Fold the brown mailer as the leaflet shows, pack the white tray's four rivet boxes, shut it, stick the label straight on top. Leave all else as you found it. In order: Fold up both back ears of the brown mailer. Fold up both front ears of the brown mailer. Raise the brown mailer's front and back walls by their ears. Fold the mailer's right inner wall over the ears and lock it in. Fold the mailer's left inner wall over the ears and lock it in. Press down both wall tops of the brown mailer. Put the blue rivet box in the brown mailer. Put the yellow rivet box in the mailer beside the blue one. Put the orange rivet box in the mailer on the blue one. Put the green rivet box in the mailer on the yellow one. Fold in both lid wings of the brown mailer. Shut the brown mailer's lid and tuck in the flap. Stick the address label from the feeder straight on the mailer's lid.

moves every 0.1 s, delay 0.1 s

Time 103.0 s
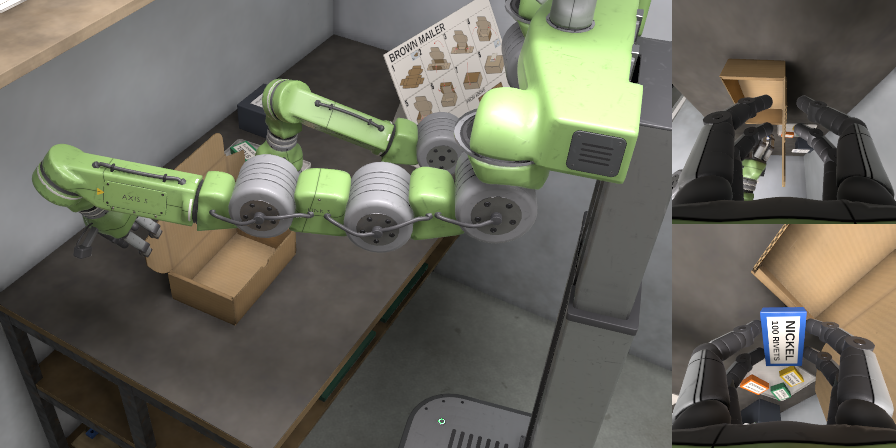C542 R470773576483598508409488461043t519470646i518530647m482529646r482469646e555733568 L416748519523588541412500548026t519521646i518479647m482479647r482521647e479695484

R479497460505471499500
R476498459505471498500
R475499458504472496500
R474499457503474496500
R473499457503478496500
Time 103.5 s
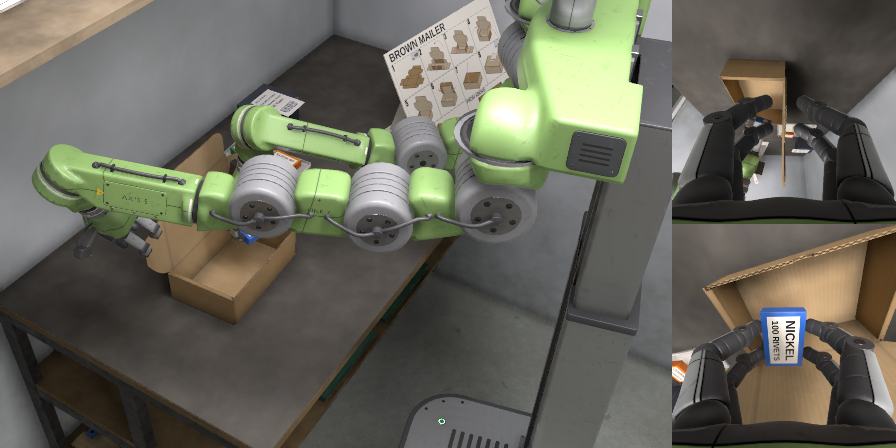C542 R456773553485599508441497419043t519470646i518530647m482529646r482469646e541728559 L416748519522588541412500548026t519521646i518479647m482479647r482521647e479695484

R477501464502486498500
R484501474500493500500i500492498e480492487 Le499498500
R493501487
R499498497
hold
